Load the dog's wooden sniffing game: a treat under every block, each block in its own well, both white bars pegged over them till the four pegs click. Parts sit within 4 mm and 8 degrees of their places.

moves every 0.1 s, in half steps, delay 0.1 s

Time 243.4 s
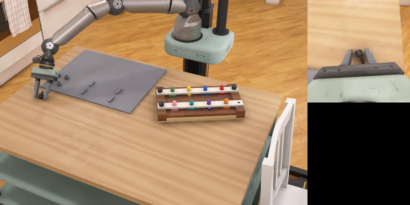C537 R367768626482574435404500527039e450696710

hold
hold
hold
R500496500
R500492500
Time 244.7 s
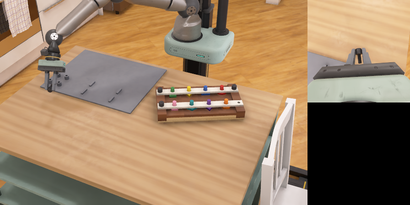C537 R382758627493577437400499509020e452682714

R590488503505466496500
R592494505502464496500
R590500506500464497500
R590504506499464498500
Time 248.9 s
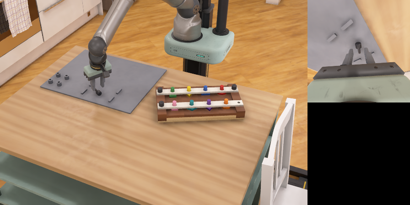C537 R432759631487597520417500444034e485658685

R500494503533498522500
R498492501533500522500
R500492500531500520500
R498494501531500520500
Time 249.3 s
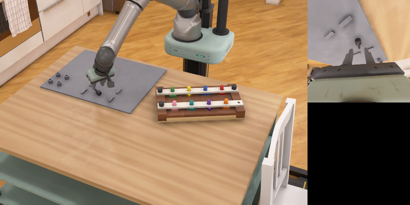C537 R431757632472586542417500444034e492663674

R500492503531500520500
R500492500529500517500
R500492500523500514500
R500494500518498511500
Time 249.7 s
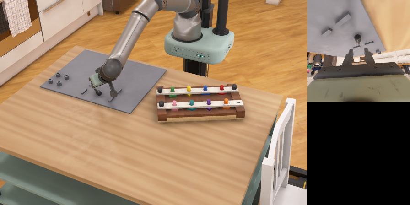C537 R431755632461570559417501444034e497671665

R500496500511498506500
R500500500505500503500
hold
hold
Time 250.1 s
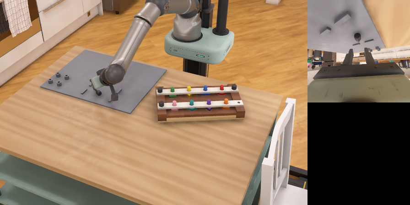C537 R431755632457564564417501444034e499675662

hold
R502504499
R503508497497498500500
R503516495496496498500
R505524493496494498500
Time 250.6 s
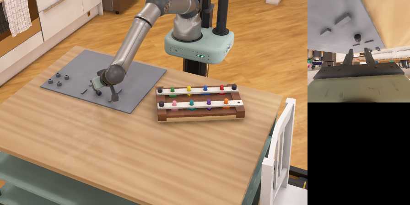C537 R432756631457564563418501443034e499676662

R505532496
R503532497497496500500
R502530499
R500526500
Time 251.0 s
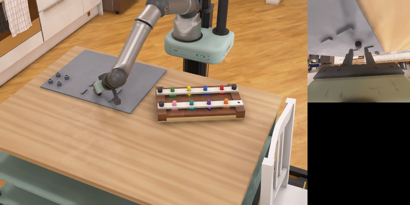C537 R432762630455566560420500441034e499677661

R500518500
R500508500
hold
hold
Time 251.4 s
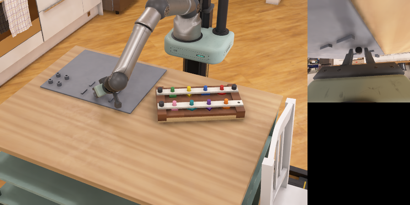C537 R433766630455566560420500440034e499679660

R500500500500500500466
hold
hold
hold
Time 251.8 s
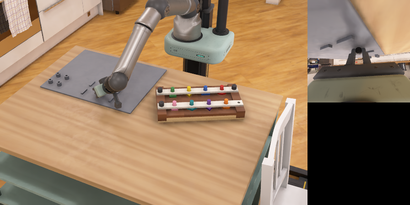C537 R433766630455566560420500440020e499679660

R500498500
R500496500
R500488500
R504476499500500497500
R513462497499500496500
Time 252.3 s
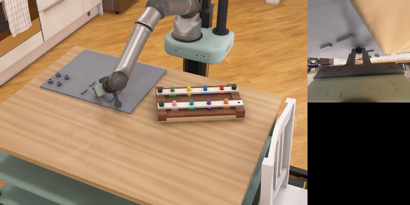C537 R433765630455566560420500440019e499678661

R523450496496500493500
R537440491495498488500
R550430488494498484500
R560424487494496481500
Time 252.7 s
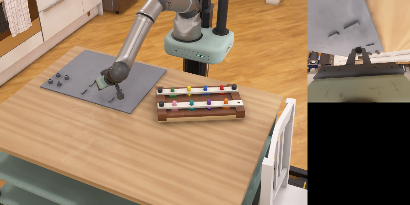C537 R438754629459570558420503440019e501670664

R565422486493496480500
R572430485492496478500
R581446483492496475500
R588462479489494472500
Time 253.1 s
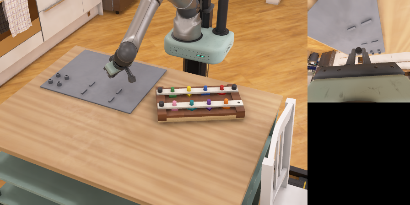C537 R452738626468579552424511436019e506656671

R597478477488494471500
R602490477486492469500
R606500476484492469500
R608502475482492468500
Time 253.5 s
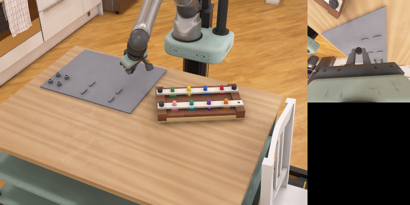C537 R473732621483588544431521431019e510649676

R609502473482492468500
R609502473482490468500
R611502475481490469500
R609500473479492470500
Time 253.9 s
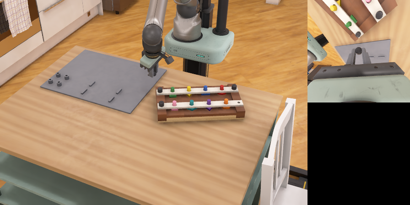C537 R497733616503595531442527423019e512644680

R609500473479490470500
R608500475479490470500
R608500475479490470500
R609498473478492472500
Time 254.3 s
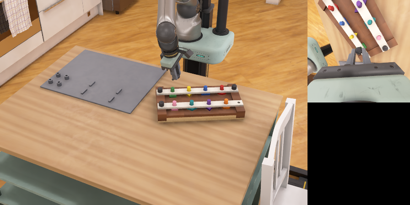C537 R522733611522596518454526415019e513641683

R609498473478492472500
R611498475476490473500
R608502475475490471500
R608506475475492471500
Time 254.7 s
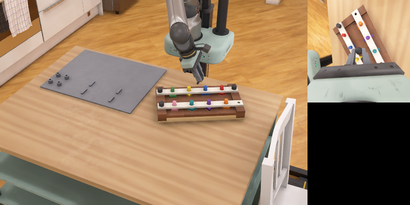C537 R546732605541591504465520408019e514640684

R605510474475492474500
R602516474476494476500
R594524476477494477500
R576530481480494483500
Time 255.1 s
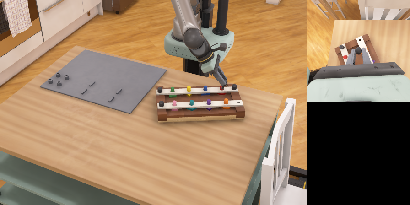C537 R569734600559581492474509404019e512644681

R556536485485496486500
R536538492489498491500
R517536495
R507526499
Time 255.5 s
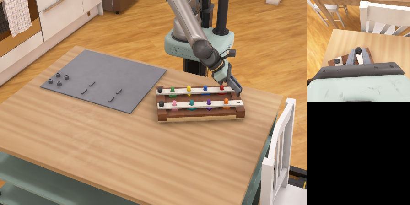C537 R582742597567572485478500402019e509651674

R502518499
R498510501
hold
hold
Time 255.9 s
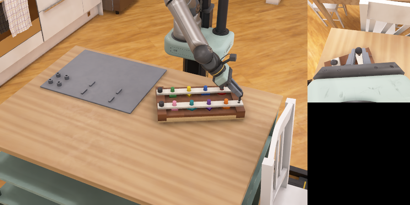C537 R583746597567572484478499402019e508654672

hold
R499502498
R497504500502500499500
R497506500
R500508500
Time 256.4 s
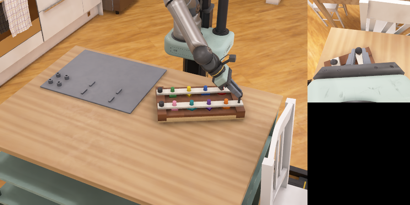C537 R583746597568572485478500402019e507654672

R500510500
R500512500
R500510500
R503510500
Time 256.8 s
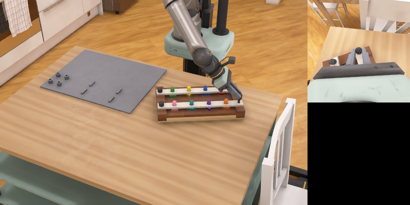C537 R583749597568572485478500402019e507656671

R503510500
R501512502
R498514501
hold
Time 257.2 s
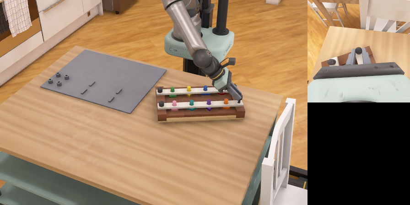C537 R583750597568571484478500402019e507657670

R502502499500500500500
R500502500501500502500
hold
R500502500501500502500
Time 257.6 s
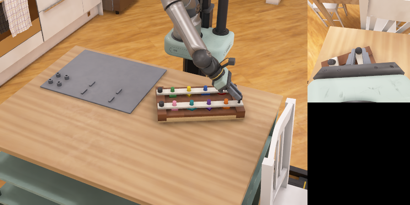C537 R583750597568571484478500402019e506657670

hold
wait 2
R500506503501500502500
R500510503503500503500
R501516504
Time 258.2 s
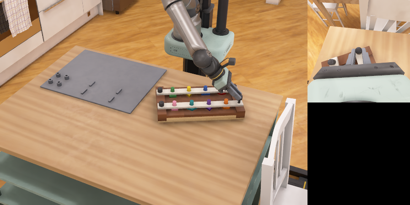C537 R583750596568572485478500403019e507657670

R500518506
R500500500500500500500
hold
hold
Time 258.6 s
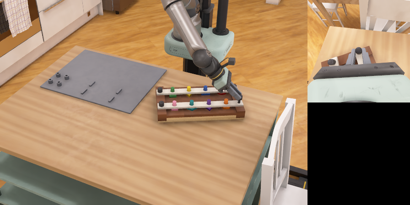C537 R583750597568571484477500403019e506657671

R500500500501500502500
R500500500
hold
hold
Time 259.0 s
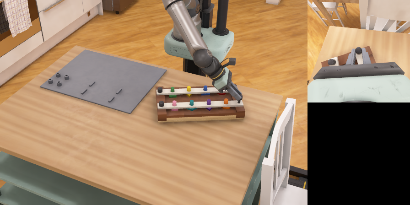C537 R583750596567572485478500403019e507656670

R498504501
R498506501
R498508501
hold
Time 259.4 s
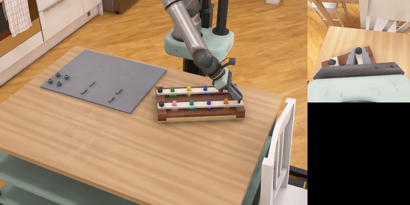C537 R583750597568572484477500403019e507656670

hold
R500508500
hold
R498506501
hold
R500506503
hold
R501508502
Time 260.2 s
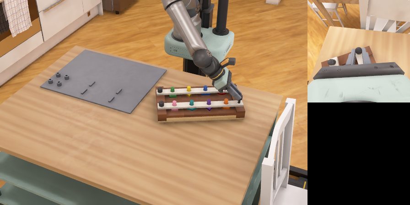C537 R583750597568572484477500403019e506657671

hold
R503506500
R502506499
hold
R500508497
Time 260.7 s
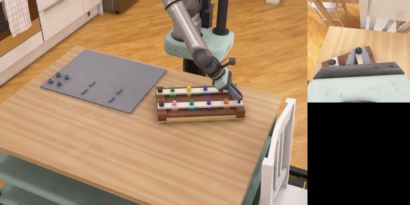C537 R583750597568572485477500403019e507656670

R499506498
R497506497
R496506498
R497508500
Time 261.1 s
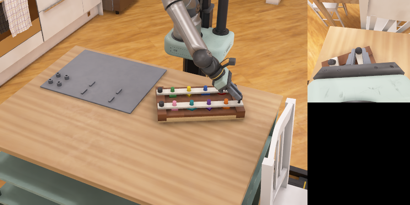C537 R583750596568572485478501402019e507657670

R497506503501500502500
hold
R495506504
R500508506
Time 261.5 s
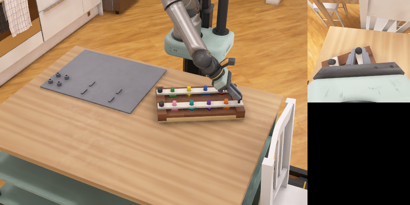C537 R583750597568571485478501403019e506657670

R501506502
R500504500
R500504500
R500506500500500500500
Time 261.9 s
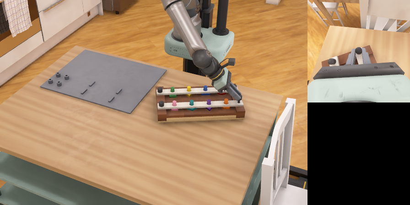C537 R583750597568572485478501403019e506657670

hold
R500508500
R500508500500500500500
R500508500
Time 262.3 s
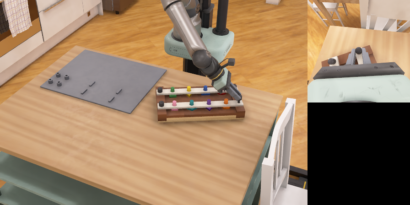C537 R583751597568572485478501403019e506657670

R500508500500500500500
R502504499499500498500
R502504499
hold
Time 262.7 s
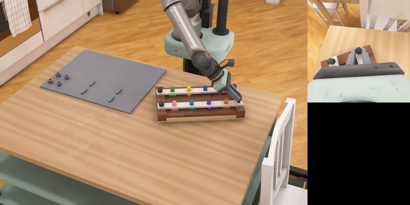C537 R583751597569571485478501403019e505658670

R502504499
R500506500
hold
R501506502502500499500
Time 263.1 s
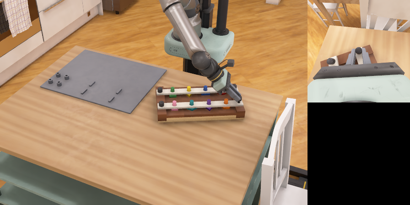C537 R583752597569571485478501403019e505658670

R503506500
R503508500
hold
R500510500
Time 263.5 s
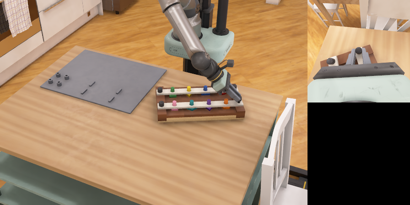C537 R583752597569570485478501403019e504659670

R500508500
hold
R501506502500500500500
R500500500
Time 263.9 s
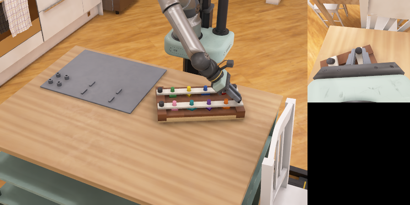C537 R583752597570570485478501402019e504659670

hold
hold
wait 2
R500506500
R500512500
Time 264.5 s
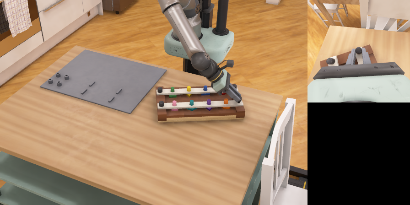C537 R583752597570570485478501402019e504659670

R500518500
R500522500
R500526500
R502530499
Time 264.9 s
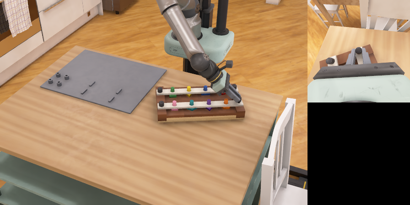C537 R583753597571569485478501402019e503660669

R500526500
R499524498
R499526498
R497528500
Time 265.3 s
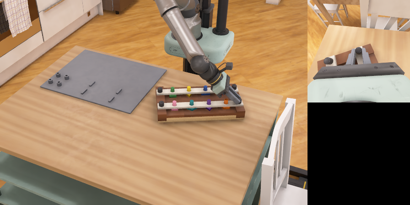C537 R583755597571568485478501402019e502662668

hold
R497526500
R497518500
R497510500
R497508500
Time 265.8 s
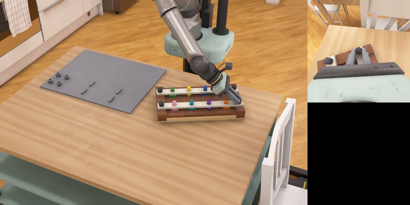C537 R583755597571568484478501402019e502663668

hold
hold
R499504498501500502500
R499500498500500500510
hold
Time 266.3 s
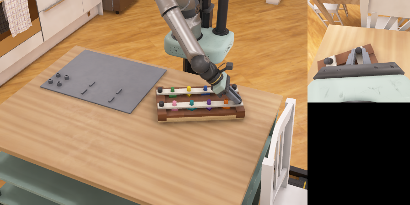C537 R583755597571569485478501402019e503662668

hold
hold
hold
R500496500
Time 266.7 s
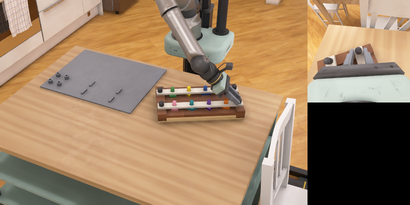C537 R583755597571569485478501402029e502662668

R501492502
R500484503
R497472503
R492456507501500502500
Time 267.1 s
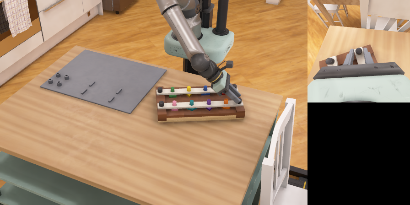C537 R583752597571569485478501402029e503660669

R488442511501500504500
R482428519501500507500
R476418524502500509540
R471412528502500509540
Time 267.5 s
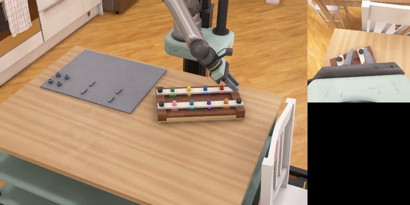C537 R579738600568572485478501402029e505651677

R468412528504500510540
R464420534503500513540
R458434540503500513539
R448454550505500517500
